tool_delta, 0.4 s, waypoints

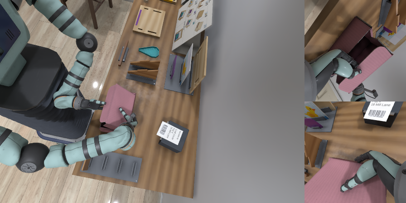R -16 746 246, -37 42 83, 64 76 -10, 81, tips 13 -8 104, 18 85 106, 4 88 105. L -120 727 279, 81 -57 -13, -56 -82 9, 0, tips 12 -32 103, 18 -41 105, 2 -41 105. Base. Camera 840, 13 91 38, 99 -14 0

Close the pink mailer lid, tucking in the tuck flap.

R500499501500500500485t500500500i500501500m499491500 L498498495533501500500t500501500i500499500m500499500 B501501499
